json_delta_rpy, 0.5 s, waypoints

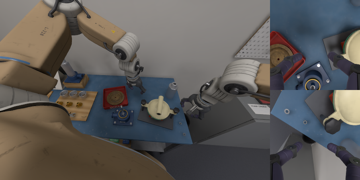R 446 -78 142, 19 5 -98, 42 90 13, 51, tips 0 -34 146, 0 33 146. L 406 230 161, 26 0 -97, 0 -100 0, 53, tips 0 35 146, 0 -35 147. Base. Head 32 50. Camera 88 42 606, 54 34 -77, 53 -85 0

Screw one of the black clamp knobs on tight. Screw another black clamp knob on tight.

{"right": {"position": {"x": 23.1, "y": -77.7, "z": -28.0}, "rotation": {"roll": 3.5, "pitch": -13.1, "yaw": -0.9}, "grip": 0.48, "thumb": {"thumb_x": 0.0, "thumb_y": -4.9, "thumb_z": 0.0}, "index": {"index_x": 0.0, "index_y": 3.6, "index_z": 0.0}}, "left": {"position": {"x": 18.7, "y": 49.6, "z": 0.7}, "rotation": {"roll": 0.0, "pitch": -8.7, "yaw": 0.0}, "grip": 0.48, "thumb": {"thumb_x": 0.0, "thumb_y": 2.1, "thumb_z": -0.1}, "index": {"index_x": 0.0, "index_y": -3.8, "index_z": -0.1}}, "base": {"forward": 0.0, "left": -0.1, "turn_left": 0.0}}
